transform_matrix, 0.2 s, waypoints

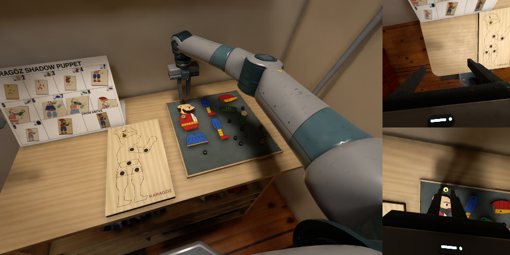R 797 -177 52, 0 0 -100, 0 -100 0, 24. L 529 410 296, 0 0 -100, 0 -100 0, 128. Base. Head -16 49. Camera 131 -20 602, 63 -18 -75, -28 -96 0
right matrix: 1.000 -0.001 0.000 0.797 -0.001 -1.000 -0.002 -0.177 0.000 0.002 -1.000 0.052; gripper: 0.024
left matrix: 1.000 0.000 -0.002 0.529 0.000 -1.000 0.000 0.410 -0.002 0.000 -1.000 0.296; gripper: 0.128
base: 0.000 0.000 0.000
head: -0.279 0.849

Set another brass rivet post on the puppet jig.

right matrix: 1.000 -0.001 0.001 0.799 -0.001 -1.000 -0.002 -0.175 0.001 0.002 -1.000 0.036
